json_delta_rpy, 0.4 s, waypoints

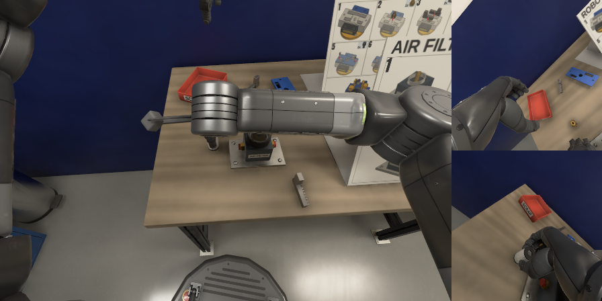R 453 105 859, 1 0 -100, 97 26 0, 21, tips 15 29 123, 21 66 125, 3 64 125, -12 59 122, -28 61 109. L 595 114 1101, 0 0 -100, -100 0 0, 69, tips 15 -6 125, 21 -89 126, 4 -90 125, -12 -90 122, -27 -91 108. Base. Head 9 45. Camera 159 14 1244, 56 11 -82, 15 -99 -3

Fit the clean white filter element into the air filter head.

{"right": {"position": {"x": 0.8, "y": -9.4, "z": 75.3}, "rotation": {"roll": 0.0, "pitch": 0.0, "yaw": 1.5}, "grip": 0.07, "thumb": {"thumb_x": 3.0, "thumb_y": 27.0, "thumb_z": -10.0}, "index": {"index_x": -1.0, "index_y": -19.1, "index_z": -6.0}, "middle": {"middle_x": 1.1, "middle_y": -9.0, "middle_z": -3.0}, "ring": {"ring_x": 0.0, "ring_y": -0.1, "ring_z": 0.0}, "little": {"little_x": 0.1, "little_y": -0.1, "little_z": 0.0}}, "left": {"position": {"x": 0.0, "y": 0.2, "z": 0.1}, "rotation": {"roll": 0.1, "pitch": 0.0, "yaw": 0.0}, "grip": 0.73, "thumb": {"thumb_x": 0.1, "thumb_y": 1.5, "thumb_z": -0.1}, "index": {"index_x": 0.0, "index_y": -1.0, "index_z": -0.2}, "middle": {"middle_x": 0.0, "middle_y": 0.3, "middle_z": 0.0}, "ring": {"ring_x": 0.0, "ring_y": 0.4, "ring_z": 0.0}}, "base": {"forward": 0.1, "left": 0.0, "turn_left": 0.0}}
